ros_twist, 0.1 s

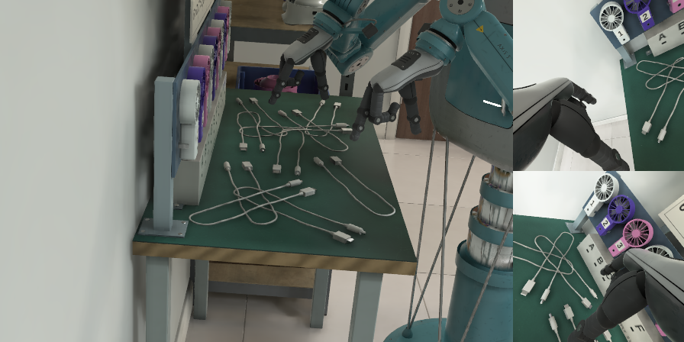R 439 -177 172, 0 0 -100, 100 0 0, 72, tips 15 -12 123, 16 105 124, 6 44 74. L 446 138 210, 0 0 -100, -100 0 0, 72, tips 15 12 123, 16 -106 124, 6 -44 74. Base. Camera 1130 1072 605, -40 -83 -39, -91 41 6

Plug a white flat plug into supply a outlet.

right_twist: {linear: {x: 0.000, y: 0.000, z: 0.000}, angular: {x: 0.00, y: 0.00, z: 0.00}}
right_gripper: {position: 0.072}
right_thumb: {thumb_x: 0.000, thumb_y: 0.000, thumb_z: 0.000}
right_index: {index_x: 0.000, index_y: 0.000, index_z: 0.000}
right_middle: {middle_x: 0.000, middle_y: 0.000, middle_z: 0.000}
left_twist: {linear: {x: 0.000, y: 0.000, z: 0.000}, angular: {x: 0.00, y: 0.00, z: 0.00}}
left_gripper: {position: 0.072}
left_thumb: {thumb_x: 0.000, thumb_y: 0.000, thumb_z: 0.000}
left_index: {index_x: 0.000, index_y: 0.000, index_z: 0.000}
left_middle: {middle_x: 0.000, middle_y: 0.000, middle_z: 0.000}
cmd_vel: {linear: {x: 0.033, y: -0.016}, angular: {z: 0.20}}
